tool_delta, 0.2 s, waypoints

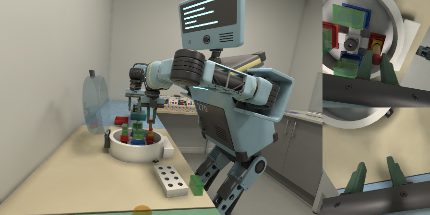R -145 195 990, 0 100 0, -98 0 -17, 41. L -30 212 815, 2 100 1, 98 -2 17, 17. Base. Camera 366, 2 17 99, 99 -10 0

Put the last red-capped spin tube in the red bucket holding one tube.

R500500500 L501500519500500500497 B500500500
